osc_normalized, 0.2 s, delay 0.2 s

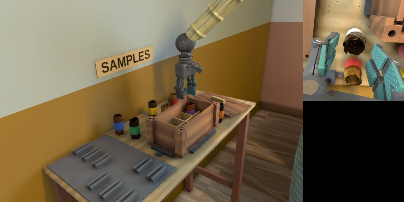R 724 -295 94, 0 0 -100, 20 98 0, 58. Camera 125 539 507, 65 -65 -40, -73 -68 -6

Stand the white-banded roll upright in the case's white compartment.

[0.004, 0.003, -0.004, 0.000, 0.000, 0.000, -0.04]
